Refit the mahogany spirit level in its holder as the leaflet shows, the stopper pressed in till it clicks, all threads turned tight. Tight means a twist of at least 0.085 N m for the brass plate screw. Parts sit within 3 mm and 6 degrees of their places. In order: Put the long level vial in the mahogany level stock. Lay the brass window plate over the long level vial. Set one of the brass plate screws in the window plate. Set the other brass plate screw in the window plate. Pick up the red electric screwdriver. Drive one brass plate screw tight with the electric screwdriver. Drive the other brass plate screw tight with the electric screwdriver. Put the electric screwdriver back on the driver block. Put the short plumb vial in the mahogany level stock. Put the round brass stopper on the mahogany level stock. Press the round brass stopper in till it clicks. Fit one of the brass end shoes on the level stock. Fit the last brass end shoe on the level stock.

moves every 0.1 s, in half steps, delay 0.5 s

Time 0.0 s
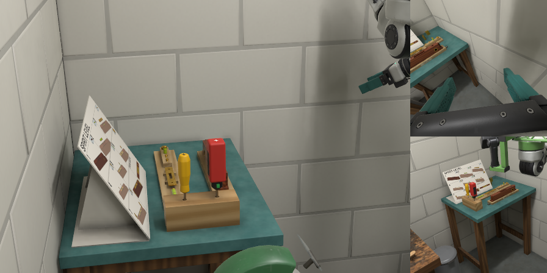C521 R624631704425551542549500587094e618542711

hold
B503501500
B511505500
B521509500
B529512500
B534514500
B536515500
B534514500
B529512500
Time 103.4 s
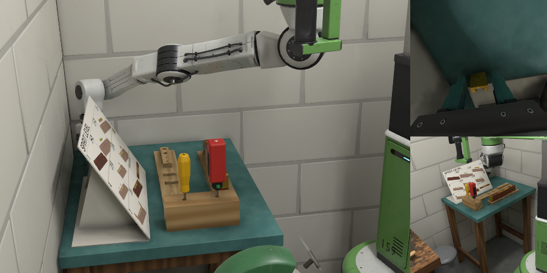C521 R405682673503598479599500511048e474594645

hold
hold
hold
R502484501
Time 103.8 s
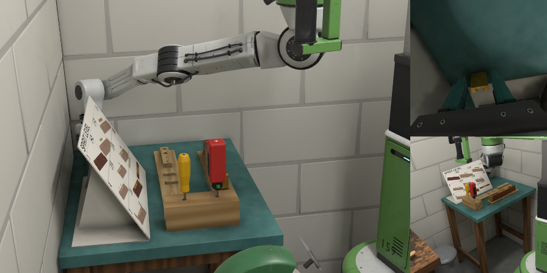C521 R405682673503598479599500512042e474595645

R505470504
R522466511
R546476520
R563478527e479446455
R578478537501498498500e486454464
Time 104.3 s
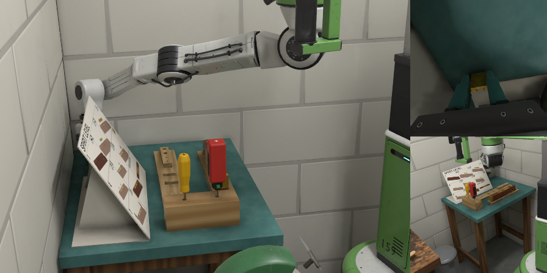C521 R405682673503598479599500511032e474595645

R588478543
R595480544
R596482540
R597482536501498498500
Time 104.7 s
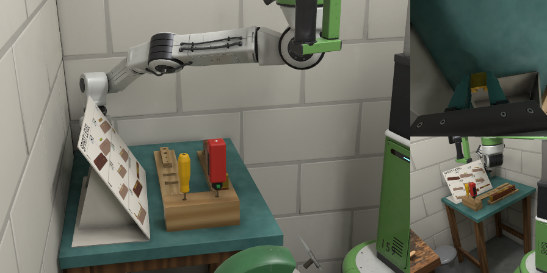C521 R410676675502598479599500511032e469583637

R598482534
R600480531
R600480524
R602482519498498499500
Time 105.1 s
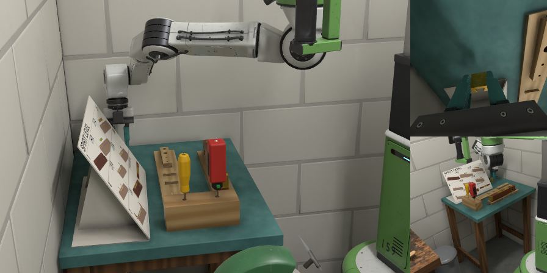C521 R428672684502598479599500512032e467573632

R602482514
R603482511
R602482508
R598484507500498500500e513470520
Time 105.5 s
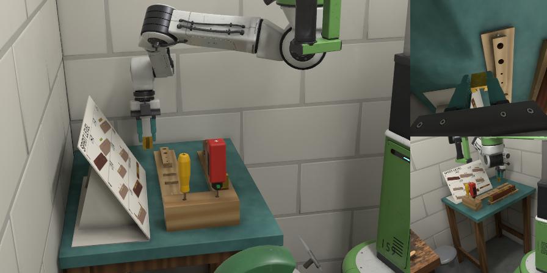C521 R449668691503598480599500513032e468565633

R588488505e513476522
R565494504e510488519
R542500504
R519502501
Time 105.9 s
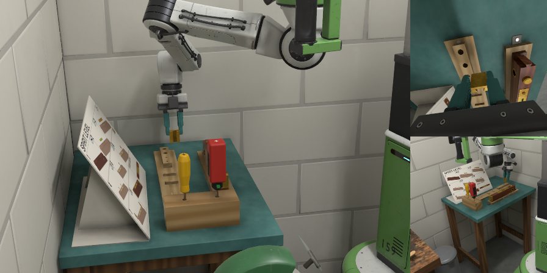C521 R471665694503598479599500514032e469558635

hold
hold
R505502509
R512504518
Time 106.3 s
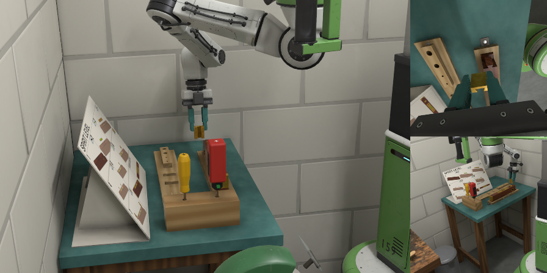C521 R489662695503598479599500515032e472553640

R513506520
R510506517
R506502511
R503500503
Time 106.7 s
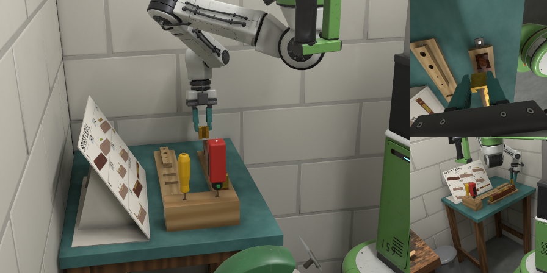C521 R492663695503598479599500515032e472553640

hold
hold
hold
R500502500
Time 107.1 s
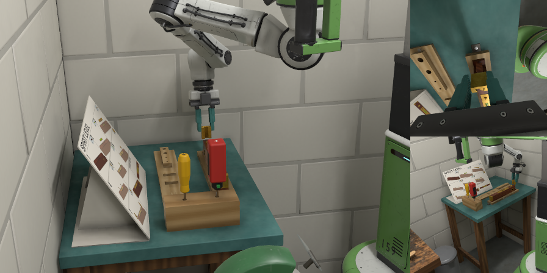C521 R494664699503598479599500515032e473555644

R500508500
R500510500500502500500
R502510501
R502510501
R500510500
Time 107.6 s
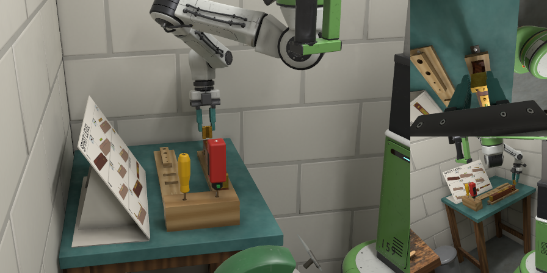C521 R495664699503598479599500515032e473556644

R500510500
R500510500
R500510500
R500510500
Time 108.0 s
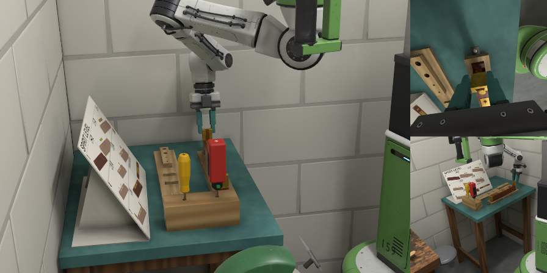C521 R495667699503598479599500514032e473557645

R500510500
R500510500
R500510500
R500510500
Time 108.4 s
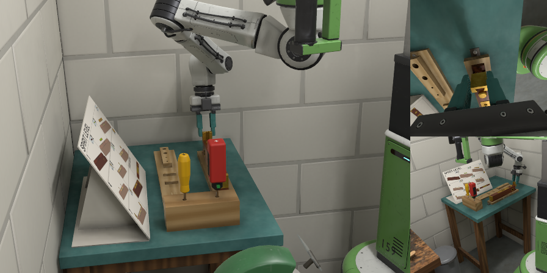C521 R495669699503598479599500514032e473559646

R500510500
R500510500
R500510500
R500510500
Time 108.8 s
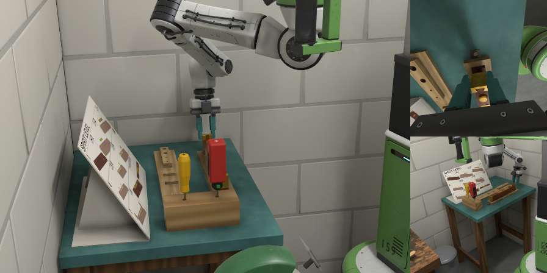C521 R495671699503598479599500514032e473561646

hold
hold
hold
R500500500500500500512
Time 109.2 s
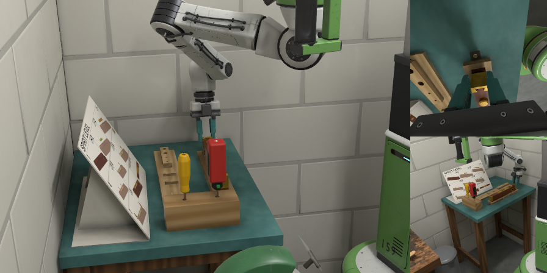C521 R495674699503598479599500514032e473563647

hold
hold
hold
hold
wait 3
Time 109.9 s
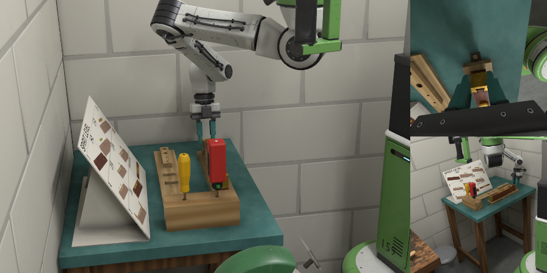C521 R495675699503598479599500514032e473564647

R502480501
R502462501
R500450500507500505500
R497446503516500508540
R494440509532500517540
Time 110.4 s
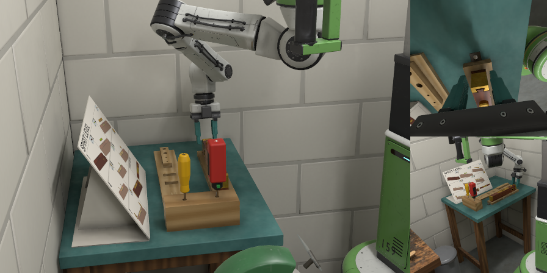C521 R494675699503598479599500514044e473564647

R491438512548502525540
R494436510555504528540e475488404
R497438512556504526538e458550382
R497440514554502526500e459590385
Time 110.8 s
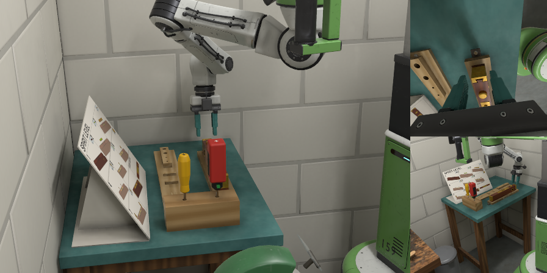C521 R495667699501599483599502514044e473559645

R495450513543500521500e474584414
R494466509530500516500e489560451
R498484506516500508500
R499496502
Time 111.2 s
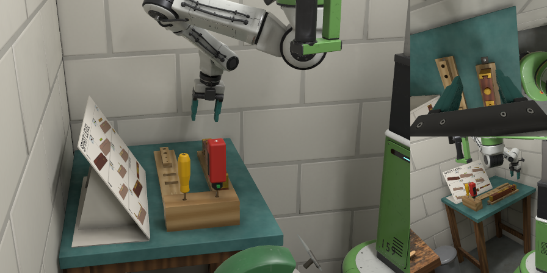C521 R493654702483597517598514515069e470549630

hold
hold
hold
hold
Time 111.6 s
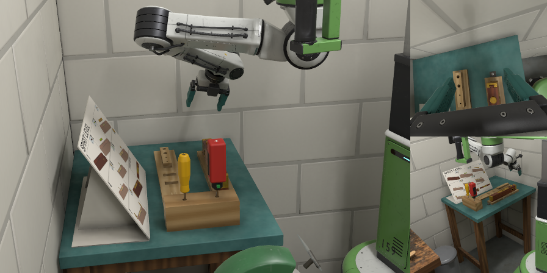C521 R492644704471585543595523519094e464564612

hold
hold
hold
hold
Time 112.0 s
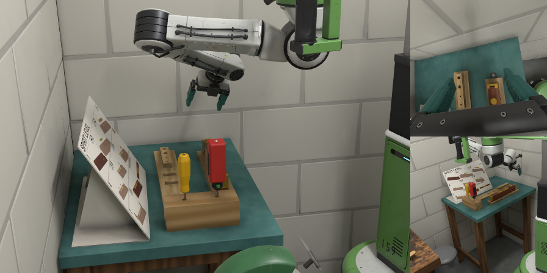C521 R492644704471585544595523520094e464565611

hold
hold
hold
hold
